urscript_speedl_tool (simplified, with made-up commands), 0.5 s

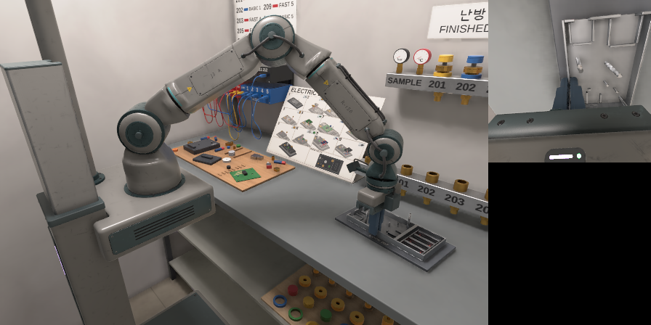R 313 482 648, 1 100 -1, 83 0 56, 3. Base. Camera 511, -2 40 92, 100 5 0

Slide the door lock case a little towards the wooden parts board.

speedl(in_tool([-0.001, 0.001, 0.001, 0.00, 0.00, 0.00]), a=5)
rq_move(115)
set_base([0.000, 0.000, 0.000])
